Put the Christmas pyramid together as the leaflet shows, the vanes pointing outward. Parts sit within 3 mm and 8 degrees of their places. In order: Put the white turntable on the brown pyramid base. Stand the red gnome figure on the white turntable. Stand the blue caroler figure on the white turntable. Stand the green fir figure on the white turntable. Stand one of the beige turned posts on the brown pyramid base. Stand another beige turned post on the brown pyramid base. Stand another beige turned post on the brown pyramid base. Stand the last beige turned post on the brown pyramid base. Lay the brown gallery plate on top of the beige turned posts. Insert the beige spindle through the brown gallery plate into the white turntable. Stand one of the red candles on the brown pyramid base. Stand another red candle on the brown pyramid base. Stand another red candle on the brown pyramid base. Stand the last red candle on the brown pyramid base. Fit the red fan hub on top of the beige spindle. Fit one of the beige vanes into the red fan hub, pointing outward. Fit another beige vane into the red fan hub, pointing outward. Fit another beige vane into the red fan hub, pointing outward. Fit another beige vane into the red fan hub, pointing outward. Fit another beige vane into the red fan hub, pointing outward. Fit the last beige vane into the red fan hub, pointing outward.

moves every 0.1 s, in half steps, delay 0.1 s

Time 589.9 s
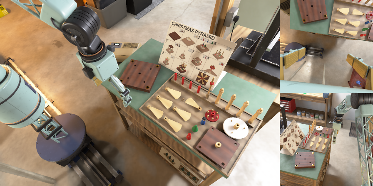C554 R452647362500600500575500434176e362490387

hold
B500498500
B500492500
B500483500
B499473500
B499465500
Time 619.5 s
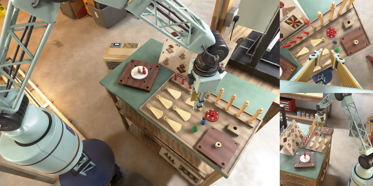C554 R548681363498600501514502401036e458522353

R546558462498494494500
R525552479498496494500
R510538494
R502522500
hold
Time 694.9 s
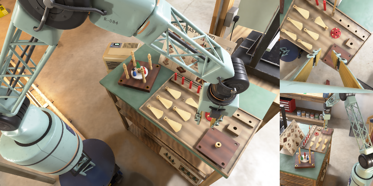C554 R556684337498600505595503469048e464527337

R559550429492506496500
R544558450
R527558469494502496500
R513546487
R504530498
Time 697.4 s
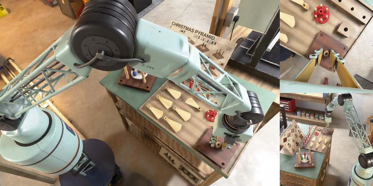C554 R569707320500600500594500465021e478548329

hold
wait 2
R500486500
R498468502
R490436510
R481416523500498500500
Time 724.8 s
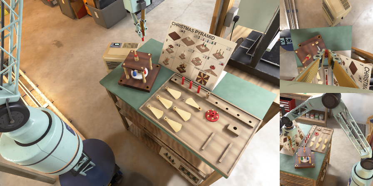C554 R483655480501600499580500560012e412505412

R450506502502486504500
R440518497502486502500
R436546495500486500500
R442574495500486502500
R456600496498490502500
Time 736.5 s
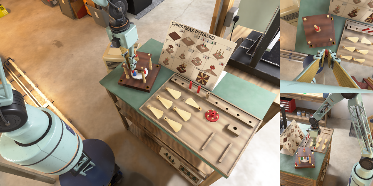C554 R465663421502600500577498437012e400487380

R445500517500518506500
R461502526500514504500
R462514540500516504500
R456534554500518504500
R456564554502518502500
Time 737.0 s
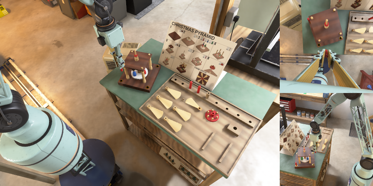C554 R450664426501600500565499424012e393485383

R464586544502516502500
R475600529504510500500
R485600519504506500500
R492588508
R498570504
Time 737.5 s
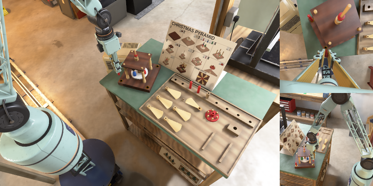C554 R442686436500600498556499417012e403496401

R500548500
R500530500502500500500
R500512498
hold
hold
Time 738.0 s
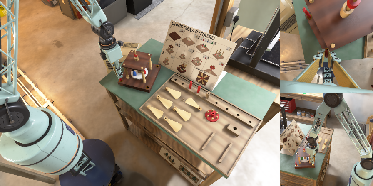C554 R441698437500600500555500417012e411503408

hold
hold
R500504500
R502508500
R502510500
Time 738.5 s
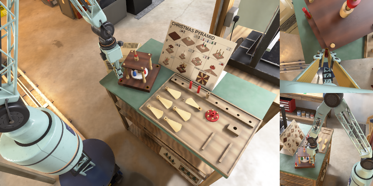C554 R441698437500600500555500417012e411503408

R502510500
R500510500
R500510500
R498510500
R500510500
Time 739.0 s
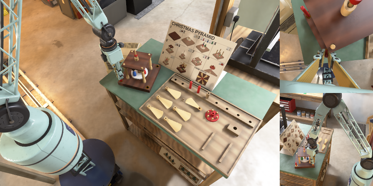C554 R442701437500600500555500417012e413504410

R500512500
R500510500
R500510500
R500510500
R500510500
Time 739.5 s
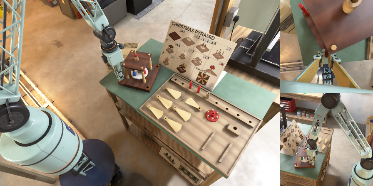C554 R441703437500600500555500417012e415506412

R500508500
hold
hold
R500502500500500500513
hold
hold
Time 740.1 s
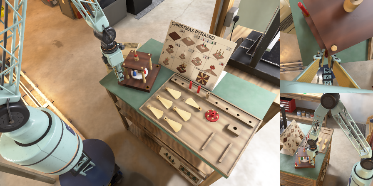C554 R442704437500600500555500417014e416507412

hold
hold
hold
R500494500
R500480500
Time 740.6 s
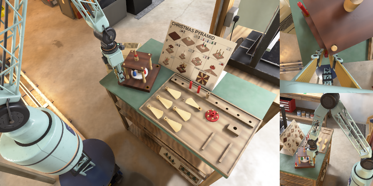C554 R441705437500600500555500417025e416508413

R500456500
R500428500
R503412488500502500512
R513414467500504500500
R519436445498506500500
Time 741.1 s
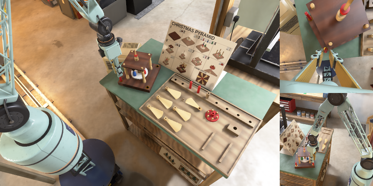C554 R442688435501600500554500416032e407498404

R525462431498508502500
R525482433498508502500
R521492443498508500500
R524498453498508498500
R538500452496508500500
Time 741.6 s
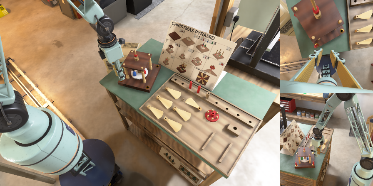C554 R448680420500600501549501413037e404491388

R564500453496510500500
R588498460498514500500
R605498471498516498500
R611498481498514498500
R614498489496514498500
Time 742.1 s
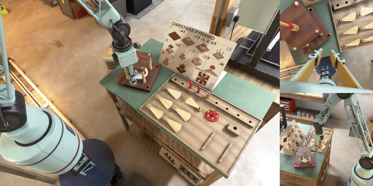C554 R468680409499600501538502408037e414493381

R616498493498514496500
R614500499498514496500
R614498501498514496500
R616498505498512496500
R614498505500512494500
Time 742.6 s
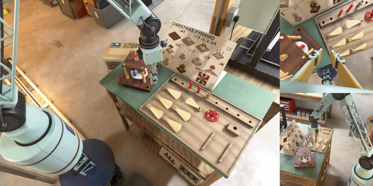C554 R501679409498600500525501403037e432505380

R612498507500512494500
R612498507500514494500
R614502507500514496500
R614504507500512496500
R612510507500512494500
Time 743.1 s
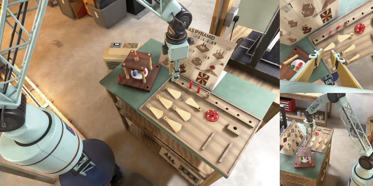C554 R531678410498600500514500401037e448517380

R608522507500512494500
R590536508502510494500
R562552505502506496500
R532550503502504494500
R514538501
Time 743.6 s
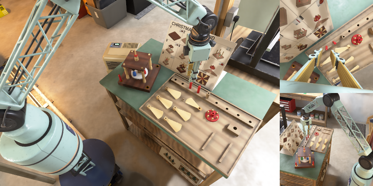C554 R550687411497600500506500400037e461531382

R504520502
R500508502
hold
hold
R500500500500500500500
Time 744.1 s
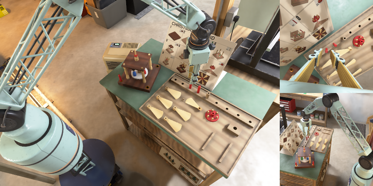C554 R552690411500600500506500400037e463534382

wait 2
R498510500
R500522498
R500540498
R500548500
R500548500
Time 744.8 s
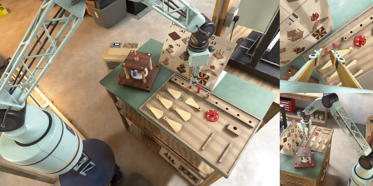C554 R551696411500600500506500400037e466537383

R500542500
R500530500
R500518500
R500508500
hold
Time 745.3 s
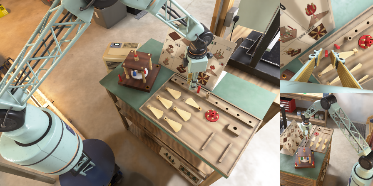C554 R551705411500600500506500400037e468541384

hold
R500500500500500500462
hold
hold
hold
hold
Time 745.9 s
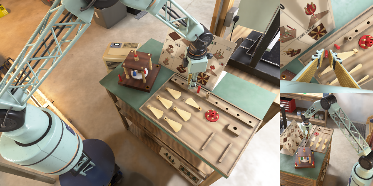C554 R552705411500600500506500400013e468541384

hold
R500492500
R500480500
R498454502
R498426504500498500500
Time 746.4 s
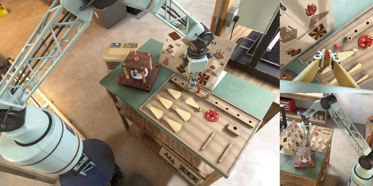C554 R552703411500600500506500400012e468540384

R495404514500494500500
R489400531500490502500
R481416555498484502500
R474440577498476502500
R472470583498474502500
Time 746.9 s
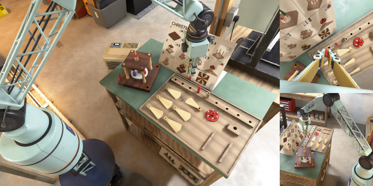C554 R548679419501600501515500401012e456527386

R475490575500478502500
R479502561502482502500
R480506551502484502500
R470510553502480500500
R453514568502474500500
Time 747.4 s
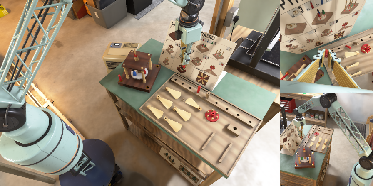C554 R543677435500600499532499405012e453528394

R437516573502470500500
R427514567500470500500
R430512551500472500500
R442508535502478502500
R451510524502484504500
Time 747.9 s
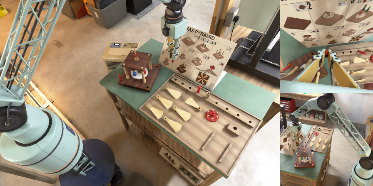C554 R527681452501600499555499417012e445525404

R449512522502484504500
R439520527500480502500
R425534533500476500500
R429548533500478500500
R451556522500484502500
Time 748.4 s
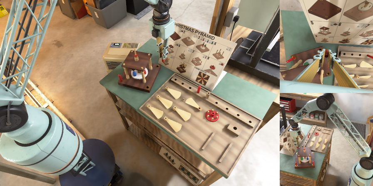C554 R509687460501600500571499430012e437522412

R474552511
R492540502
R498522500
hold
hold
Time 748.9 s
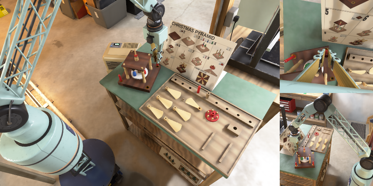C554 R504697463500600500574500433012e440527415

R500498498500498498500
hold
R500500500500500500500
R500502502
R500506500
